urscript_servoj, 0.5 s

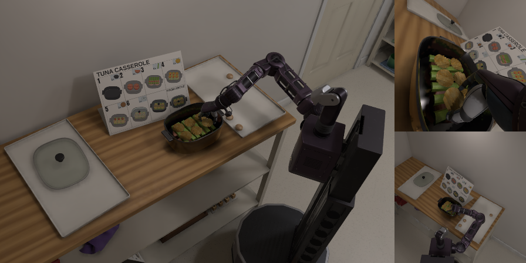R joints 108 37 -105 110 67 -65 69, 530 -60 85, 1 0 -100, 98 20 1, 34, tips 12 6 105, 12 67 106, 5 37 59, -8 34 53, -18 34 48. Torso joints 566. Base. Camera 209 1154 1398, 19 -64 -74, -93 -35 6
servoj([1.8934, 0.6478, -1.8287, 1.9268, 1.1752, -1.1325, 1.2077])
rq_move(149)
set_thumb([0.012, 0.006, 0.105])
set_index([0.012, 0.067, 0.106])
set_middle([0.005, 0.037, 0.059])
set_ring([-0.008, 0.034, 0.053])
set_little([-0.018, 0.034, 0.048])
set_torso([0.566])
set_base([0.000, 0.000, 0.0000])

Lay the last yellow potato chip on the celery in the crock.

servoj([1.8743, 0.6434, -1.8644, 1.9366, 1.1289, -1.1028, 1.2436])
rq_move(143)
set_thumb([0.012, 0.004, 0.105])
set_index([0.012, 0.069, 0.106])
set_ring([-0.009, 0.034, 0.053])
set_base([0.000, 0.000, -0.0003])
